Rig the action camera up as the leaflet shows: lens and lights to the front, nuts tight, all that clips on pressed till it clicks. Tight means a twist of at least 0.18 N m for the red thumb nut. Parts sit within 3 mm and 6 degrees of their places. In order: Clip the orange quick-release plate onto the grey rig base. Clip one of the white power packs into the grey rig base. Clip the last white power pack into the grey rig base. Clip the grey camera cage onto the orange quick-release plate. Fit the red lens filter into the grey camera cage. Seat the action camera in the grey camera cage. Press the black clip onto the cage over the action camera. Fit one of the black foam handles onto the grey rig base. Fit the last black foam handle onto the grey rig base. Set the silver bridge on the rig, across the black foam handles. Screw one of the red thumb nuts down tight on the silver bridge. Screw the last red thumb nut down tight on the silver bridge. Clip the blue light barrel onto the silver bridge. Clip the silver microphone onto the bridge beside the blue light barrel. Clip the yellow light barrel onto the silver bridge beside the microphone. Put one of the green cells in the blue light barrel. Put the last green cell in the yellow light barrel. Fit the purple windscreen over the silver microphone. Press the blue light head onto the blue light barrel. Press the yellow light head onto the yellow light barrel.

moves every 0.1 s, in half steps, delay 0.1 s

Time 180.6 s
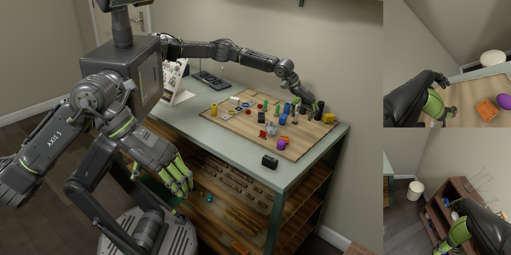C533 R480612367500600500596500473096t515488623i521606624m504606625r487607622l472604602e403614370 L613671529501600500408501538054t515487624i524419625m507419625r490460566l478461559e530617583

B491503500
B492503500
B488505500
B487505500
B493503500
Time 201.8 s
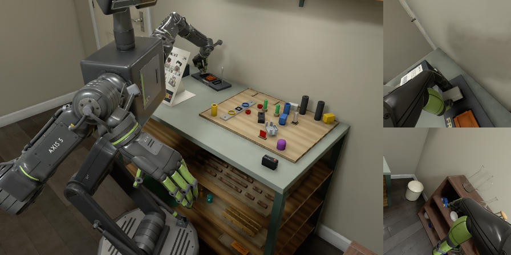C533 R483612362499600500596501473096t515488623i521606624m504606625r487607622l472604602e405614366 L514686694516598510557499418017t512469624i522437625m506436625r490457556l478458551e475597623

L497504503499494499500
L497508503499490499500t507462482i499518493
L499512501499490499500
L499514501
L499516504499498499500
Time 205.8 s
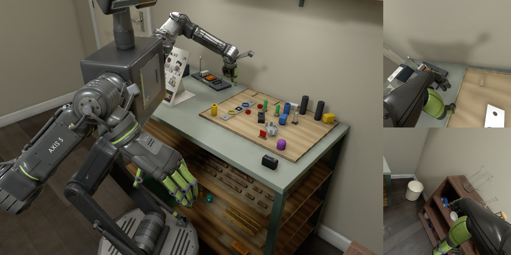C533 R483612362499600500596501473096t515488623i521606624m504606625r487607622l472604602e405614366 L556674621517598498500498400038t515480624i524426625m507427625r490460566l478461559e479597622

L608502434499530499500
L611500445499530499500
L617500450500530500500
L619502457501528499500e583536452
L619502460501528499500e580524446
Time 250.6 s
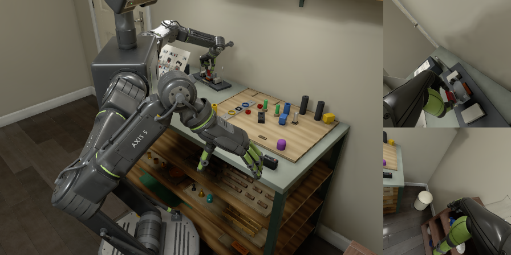C533 R517612378499600500600501499096t515488623i521606624m504606625r487607622l472604602e440614362 L522680676501600502555501416012t514472624i515434625m506455563r489457556l478458551e468607626

L500472504
L499476503
hold
hold
Lt505469488
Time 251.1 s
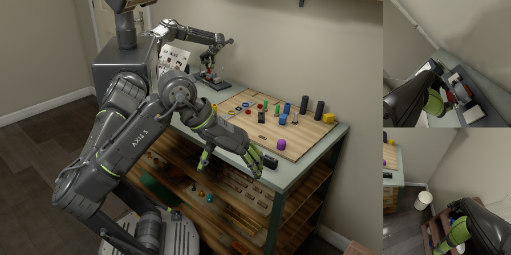C533 R517612378499600500600501499096t515488623i521606624m504606625r487607622l472604602e440614362 L522676676502600502554501416012t513472624i515434625m506455563r489457556l478458551e467606627

hold
L499502498501496502500
L501504497502492503500
L500504496504490502500
L500506496504490502500
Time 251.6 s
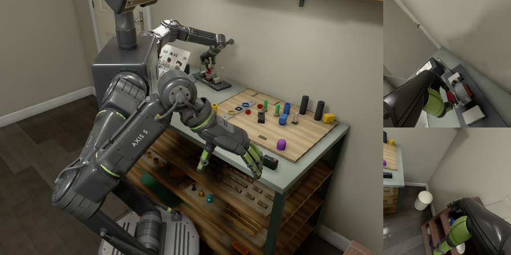C533 R517612378499600500600501499096t515488623i521606624m504606625r487607622l472604602e440614362 L522677676500600503557502418012t514472624i515434625m506455563r489457556l478458551e468606626

L499508498502494503500
L499510498
L499512498
L499510498
hold
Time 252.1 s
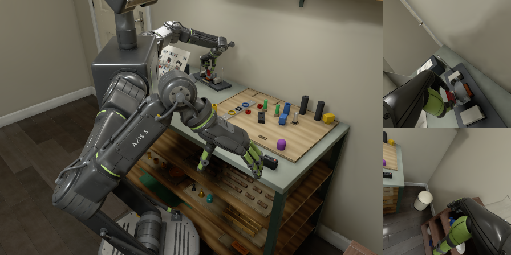C533 R517612378499600500600501499096t515488623i521606624m504606625r487607622l472604602e440614362 L522680676498600504560504420012t514472624i515434625m506455563r489457556l478458551e471608626

L500500500
Lt506469488
hold
L499498498
L499502498499498498500
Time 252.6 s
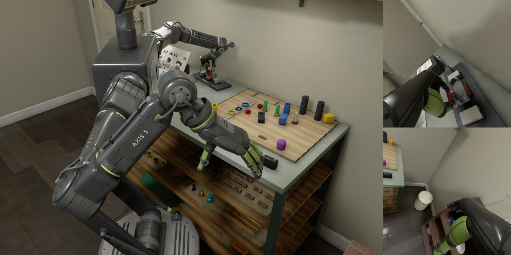C533 R517612378499600500600501499096t515488623i521606624m504606625r487607622l472604602e440614362 L522681676498600504560504420013t516472624i515434625m506455563r489457556l478458551e471608626

L499506498
hold
hold
L500500500
hold
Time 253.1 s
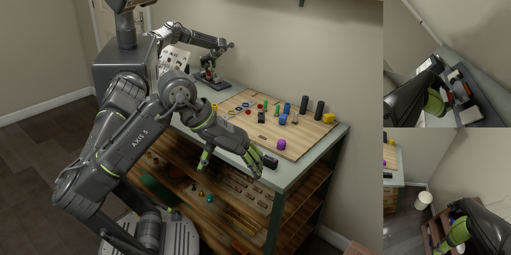C533 R517612378499600500600501499096t515488623i521606624m504606625r487607622l472604602e440614362 L522682676499600504561504421013t516472624i515434625m506455563r489457556l478458551e471608626

Lt503476492i504525491
Lt501492498i501509498
L502498499t500501500i500499500
Lt500503500i500497500
L499494498t500505500i500496500
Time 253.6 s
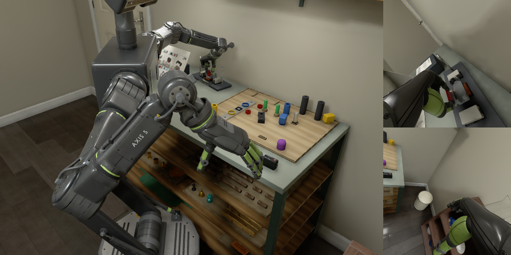C533 R517612378499600500600501499096t515488623i521606624m504606625r487607622l472604602e440614362 L522681676499600504561503421015t515474624i515432626m506455563r489457556l478458551e471608625

L498472497t500517500i500484500m500501505r500502503l501502502
L500450496t500515500m500501506r501503504l500501503
L500462496t500510500i500491499m500500506r500502507l501502505
L499486498m500500506l500501503
Li500501500m500500505r500500504
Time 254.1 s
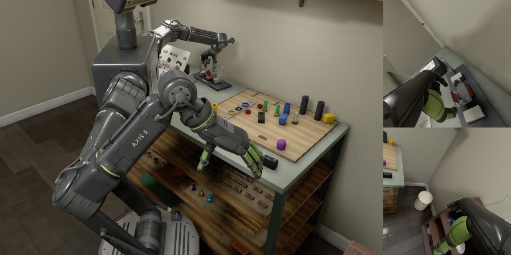C533 R517612378499600500600501499096t515488623i521606624m504606625r487607622l472604602e440614362 L522675675499600504561504421038t515489624i515417625m506456569r490460562l478460555e469606626

Lt500499500m500501504l500500502
Lm500500502r500500502
Lr500500502
Lt500501500i500499500m500500501
Lt500506501i502493501m499499512
Lt500514501i505486501m498486535
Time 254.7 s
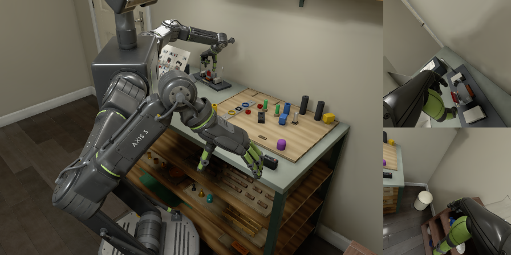C533 R517612378499600500600501499096t515488623i521606624m504606625r487607622l472604602e440614362 L522675675499600504561504421037t515489624i515417625m506456574r490460566l478460558e469607626

Lt500519500i506481499m499463547l501500501
Lt500517498i506487499m501443537
Li504491498m502451516
Lm501472502l500501501
Lm500489499
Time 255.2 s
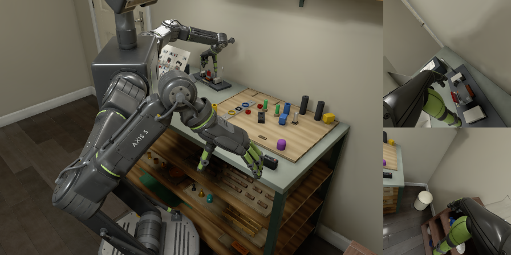C533 R517612378499600500600501499096t515488623i521606624m504606625r487607622l472604602e440614362 L522675675499600504561504421095t515510623i523396625m506404626r490460566l479460559e469607626

hold
hold
hold
L509474459500518500500t500490501i500511501m500511500
L522456415500538500500i500512501m500512500
